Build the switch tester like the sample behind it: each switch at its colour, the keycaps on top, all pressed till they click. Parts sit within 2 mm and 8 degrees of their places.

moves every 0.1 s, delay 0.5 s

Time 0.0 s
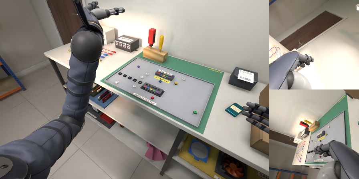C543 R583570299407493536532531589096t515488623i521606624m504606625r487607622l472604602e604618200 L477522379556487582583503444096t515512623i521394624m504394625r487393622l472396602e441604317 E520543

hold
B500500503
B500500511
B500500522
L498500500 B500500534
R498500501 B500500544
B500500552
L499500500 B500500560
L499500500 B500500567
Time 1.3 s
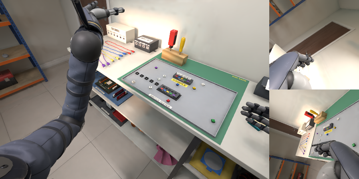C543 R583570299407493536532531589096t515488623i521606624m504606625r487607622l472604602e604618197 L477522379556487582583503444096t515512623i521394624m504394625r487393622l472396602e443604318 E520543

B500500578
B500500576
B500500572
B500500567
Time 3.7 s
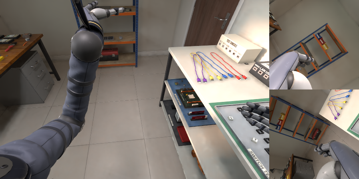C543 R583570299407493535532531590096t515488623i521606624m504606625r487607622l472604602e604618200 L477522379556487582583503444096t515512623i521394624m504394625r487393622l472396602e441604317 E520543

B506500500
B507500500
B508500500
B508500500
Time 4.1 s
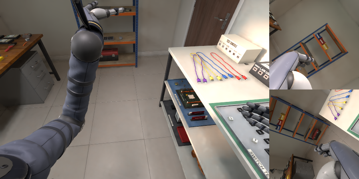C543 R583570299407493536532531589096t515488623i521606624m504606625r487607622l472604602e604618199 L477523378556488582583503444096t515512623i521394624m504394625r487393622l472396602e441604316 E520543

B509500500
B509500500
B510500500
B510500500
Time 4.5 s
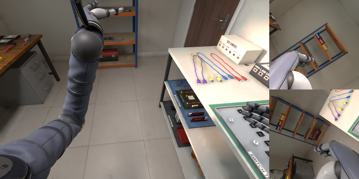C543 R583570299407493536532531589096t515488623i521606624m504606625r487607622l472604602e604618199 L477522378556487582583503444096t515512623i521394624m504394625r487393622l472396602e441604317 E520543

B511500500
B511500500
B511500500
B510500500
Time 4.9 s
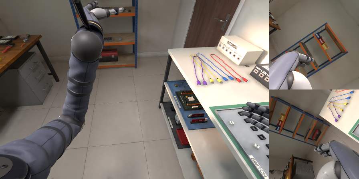C543 R583570299407493536532531589096t515488623i521606624m504606625r487607622l472604602e604618199 L477522378556487582583503444096t515512623i521394624m504394625r487393622l472396602e441604317 E520543

B510500500
B510500500
B511500500
B510500500
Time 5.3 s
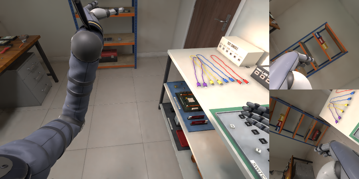C543 R583570299407493536532531589096t515488623i521606624m504606625r487607622l472604602e604618199 L477522378556487582583503444096t515512623i521394624m504394625r487393622l472396602e441604317 E520543

B510500500
B509500500
B509500500
B508500500
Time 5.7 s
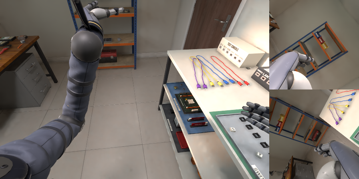C543 R583570299407493536532531589096t515488623i521606624m504606625r487607622l472604602e604618199 L477522379556487582583503444096t515512623i521394624m504394625r487393622l472396602e441604317 E520543

B507500500
B506500500
B506500500
B506500500
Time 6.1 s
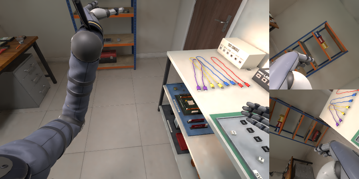C543 R583570299407493536532531589096t515488623i521606624m504606625r487607622l472604602e604618199 L477522378556487582583503444096t515512623i521394624m504394625r487393622l472396602e441604317 E520543

B504500500
B503500500
B502500500
B502500500
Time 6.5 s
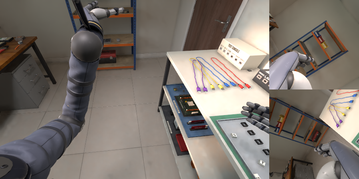C543 R583570299407493536532531589096t515488623i521606624m504606625r487607622l472604602e604618199 L477522378556487582583503444096t515512623i521394624m504394625r487393622l472396602e441604317 E520543

hold
hold
hold
hold
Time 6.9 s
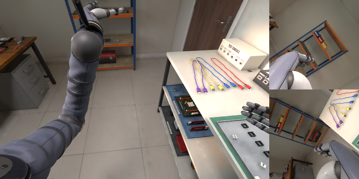C543 R583570299407493536532531589096t515488623i521606624m504606625r487607622l472604602e604618200 L477522379556487582583503444096t515512623i521394624m504394625r487393622l472396602e441604317 E520543

hold
hold
hold
hold
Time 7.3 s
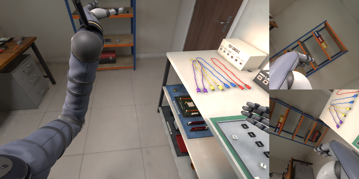C543 R583570299407493536532531589096t515488623i521606624m504606625r487607622l472604602e604618200 L477522378556487582583503444096t515512623i521394624m504394625r487393622l472396602e441604317 E520543

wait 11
R500498500 L500498500
R500492500e500492500 L500492500e500492500
R500485500e499484500 L500485500e500484499
R500478499e500479500 L500478499e500479500
R499474499e503477501 L499474499e502475503
R500474500e503477501 L500474500e502476503
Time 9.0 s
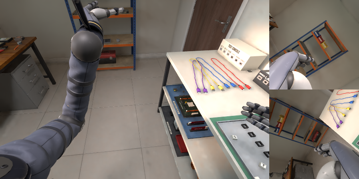C543 R583570299407493536532531589096t515488623i521606624m504606625r487607622l472604602e604618200 L477522379556487582583503444096t515512623i521394624m504394625r487393622l472396602e441604317 E520543

R500477501e501478501 L500478501e501478501
R500479500e500479500 L500479500e500479500
R500480500e499480499 L500480499e499480500
R500481499e499480499 L500480499e499480499
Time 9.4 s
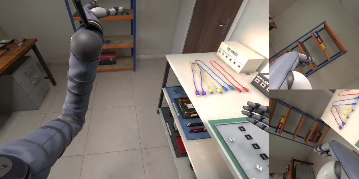C543 R583569299407493536532531589096t515488623i521606624m504606625r487607622l472604602e605619200 L477521378556487582583503444096t515512623i521394624m504394625r487393622l472396602e441605318 E520543

R500482500e498481499 L500482500e499481498
R500486500e496482498 L500486500e498485496
R500493500e496490498 L499493500e498492496
L499498500
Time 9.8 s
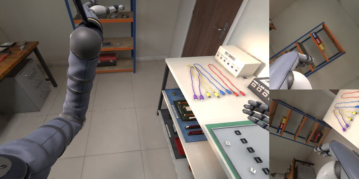C543 R583568299407493536532531589096t515488623i521606624m504606625r487607622l472604602e606618200 L477520378556487582583503444096t515512623i521394624m504394625r487393622l472396602e442604318 E520543

hold
hold
R500499500
hold
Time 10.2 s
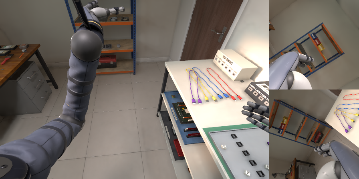C543 R583570299407493536532531589096t515488623i521606624m504606625r487607622l472604602e605619200 L477522378556487582583503444096t515512623i521394624m504394625r487393622l472396602e441604317 E520543

E489501
E465504
E433507
E400510
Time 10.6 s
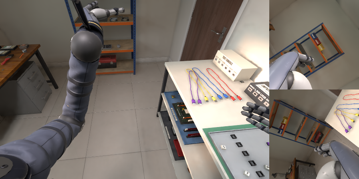C543 R583570299407493536532531589096t515488623i521606624m504606625r487607622l472604602e604618200 L477522378556487582583503444096t515512623i521394624m504394625r487393622l472396602e441604317 E520543

E374513
E356515
E349516
L500500500 E354515
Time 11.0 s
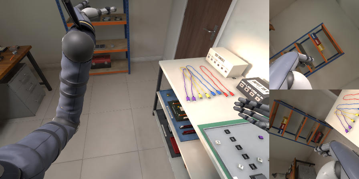C544 R577570306404493528525531592096t515488623i521606624m504606625r487607622l472604602e606618208 L465522376549487586587503451096t515512623i521394624m504394625r487393622l472396602e434604312 E516543

E369514
E394511
E427508
hold
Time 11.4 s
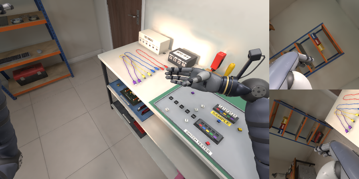C547 R527569335403493475474531591096t515488623i521606624m504606625r487607622l472604602e602617266 L394521338498487599600503502096t515512623i521394624m504394625r487393622l472396602e401603267 E485546

hold
hold
hold
hold
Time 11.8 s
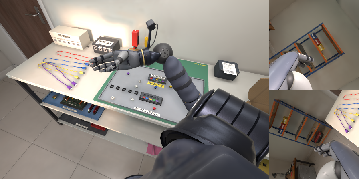C550 R472567335428493431433531567096t515488623i521606624m504606625r487607622l472604602e571616311 L355520273450487586586503551096t515512623i521394624m504394625r487393622l472396602e395602214 E456549

hold
hold
Rm500499500
Ri498500500m500488501r500494501l500499500
Ri496500500m500457488r500467498l502482507
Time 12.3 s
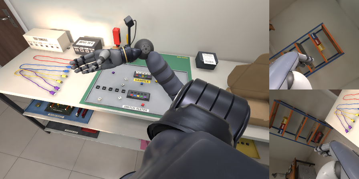C551 R458567330438493422424531557096t515488623i521606624m504606625r487607622l472604602e559615320 L350520253439487578578503562096t515512623i521394624m504394625r487393622l472396602e398601200 E448550

Ri495500500m502443464r502439474l505451500
Rm502458455r502446453l507438474
Ri498500500m502482467r504472453l505458452
Rl503486463
Rm500498493r500499492l500502483
Rr500500498l500501496
R500502503501501499500t500507501i500493501m500500497r500501496l501500496
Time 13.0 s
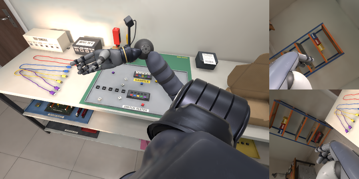C551 R458567330438493422424531557081t515488623i517606624m504561611r486568617l473580609e559615320 L350520253439487578578503562096t515512623i521394624m504394625r487393622l472396602e398601200 E448550

R501507510502504496500t500512501i500489501
R503513518503508493500t500513501i500487501
R504519526504511491500t500512500i500486500r500500499
R504523531505514489500t500513500i500487500
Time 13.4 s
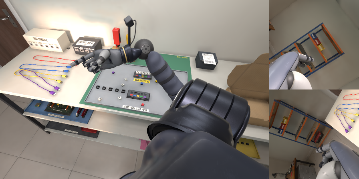C551 R458567330438493422424531557072t515488623i515605624m506543577r490540570l478539563e559615320 L350520253439487578578503562096t515512623i521394624m504394625r487393622l472396602e398601200 E448550

R504525534505515488500t500513500i500487500
R503527535506516487500t500512500i500488500
R503527536506516486500t500510500i500488500
R503527536506516486500t500509500i500488500
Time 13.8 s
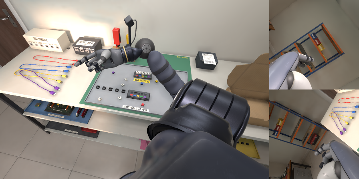C551 R458570335433499426430534563055t515499624i515594625m506543574r490540567l479539559e562614321 L350520253439487578578503562096t515512623i521394624m504394625r487393622l472396602e398601200 E448550

R503527536506517487500t500509500i500496500
R503527536506517487500t500508500i500495500
R503527536506516486500t501509498i501488497m500500499r500500499
R502527536507516486500t500501500i500498500m501500500r500500499
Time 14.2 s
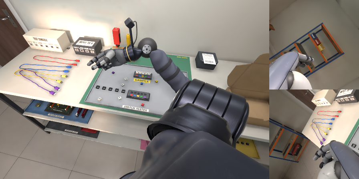C551 R459582350420517443452539579031t515514624i515577625m506543574r490540566l479539559e567610322 L350520253439487578578503562096t515512623i521394624m504394625r487393622l472396602e398601200 E448550

R502528536507517486500t501509498i501492498m500500499
R502528536506517486500t502523492i503481492m500500497r500500497l500501498
R502528536506517486500t500502500i500499500m499500500r500500501l500501500
R501528535506517486500t499490503i498511504m500500502r500500501l500500501
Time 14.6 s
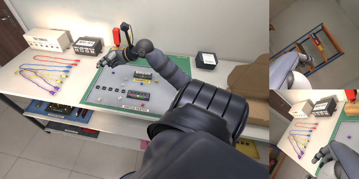C551 R460595367414538466481538590015t515525625i516568625m506543574r490540566l479539559e568606325 L350520253439487578578503562096t515512623i521394624m504394625r487393622l472396602e398601200 E448550

R500528535507517486500
R500529535507517485500
R500531533507518485500
R500532531506517486500
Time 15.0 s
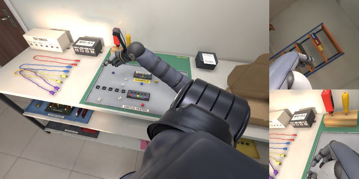C551 R462608384419558491511530595000t516538622i517554622m506543573r490540565l479539559e564606330 L350520253439487578578503562096t515512623i521394624m504394625r487393622l472396602e398601200 E448550

R500533528505513489500
R500534522504509493500
R500536514
R500533508500501499500e494504496
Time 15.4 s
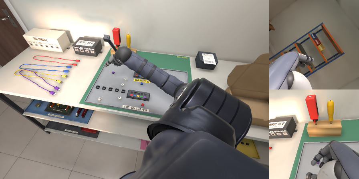C551 R463621400434574516539516591010t515529624i515564626m506543575r490540566l479539559e552608333 L350520253439487578578503562096t515512623i521394624m504394625r487393622l472396602e398601200 E448550

R501525503e497503497
R500516500e499503497
R500508499
hold
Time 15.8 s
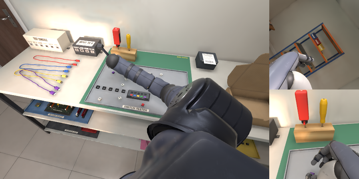C551 R463634412451581532557502582011t515528625i515564626m506543575r490540566l479539559e540610334 L350520253439487578578503562096t515512623i521394624m504394625r487393622l472396602e398601200 E448550

hold
R502504499
R502509499
R501510500500501500500
